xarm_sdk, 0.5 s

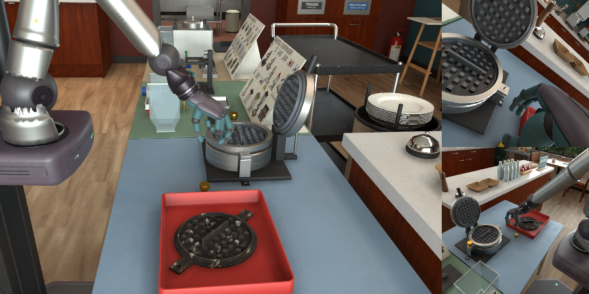R 464 98 139, -1 -1 -100, 100 -2 -1, 38, tips 15 20 124, 24 74 126, 7 73 125, -10 40 66, -21 39 59. Base. Camera 468 -865 581, 2 90 -44, 100 -1 2
arm.set_servo_cartesian([463.6, 97.6, 139.4, -179.7, 0.3, 89.0])
arm.set_gripper_position(335)
arm.move_thumb(14.9, 20.5, 124.3)
arm.move_index(23.8, 73.6, 125.7)
arm.move_middle(6.6, 72.9, 125.1)
arm.move_ring(-9.7, 40.2, 65.8)
arm.move_little(-21.3, 39.4, 59.3)
base.move(0.0, 0.0, 0.0)

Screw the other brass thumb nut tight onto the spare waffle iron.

arm.set_servo_cartesian([452.0, 51.7, 92.1, -179.7, 0.8, 94.5])
arm.set_gripper_position(333)
arm.move_thumb(14.9, 20.6, 124.3)
arm.move_index(23.7, 73.7, 125.7)
arm.move_middle(6.6, 72.8, 125.1)
arm.move_ring(-9.6, 40.0, 65.4)
arm.move_little(-20.8, 39.6, 59.4)
